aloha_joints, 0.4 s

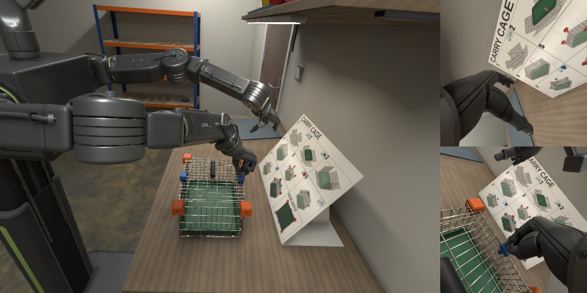R joints 99 18 -114 83 69 -44 57, 613 3 995, 0 1 -100, 92 40 1, 0, tips 12 35 104, 20 41 105, 5 41 105, -8 35 51, -18 34 46. L joints 100 6 -122 44 71 -77 52, 707 200 1063, -15 48 -87, -94 -34 -2, 81, tips 13 10 103, 20 -89 104, 6 -90 105, -8 -34 55, -18 -33 50. Torso joints 770. Base. Camera 525 -568 1409, 2 87 -49, 100 1 6
[1.752, 0.111, -2.126, 0.760, 1.244, -1.344, 0.914, 1.00, 0.013, 0.010, 0.103, 0.020, -0.089, 0.104, 0.006, -0.090, 0.105, -0.008, -0.034, 0.055, -0.018, -0.033, 0.050, 1.726, 0.307, -1.987, 1.449, 1.205, -0.767, 0.986, 0.00, 0.012, 0.035, 0.104, 0.020, 0.041, 0.105, 0.005, 0.041, 0.105, -0.008, 0.035, 0.051, -0.018, 0.034, 0.046, 0.770, 0.000, 0.000, 0.000]

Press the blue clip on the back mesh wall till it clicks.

[1.741, 0.098, -2.124, 0.725, 1.247, -1.338, 0.894, 1.00, 0.013, 0.010, 0.104, 0.020, -0.089, 0.105, 0.005, -0.089, 0.105, -0.008, -0.034, 0.055, -0.017, -0.033, 0.049, 1.701, 0.299, -1.999, 1.432, 1.191, -0.750, 0.991, 0.00, 0.014, 0.048, 0.099, 0.018, 0.035, 0.103, 0.004, 0.035, 0.102, -0.008, 0.035, 0.049, -0.018, 0.034, 0.044, 0.769, 0.000, 0.000, 0.000]
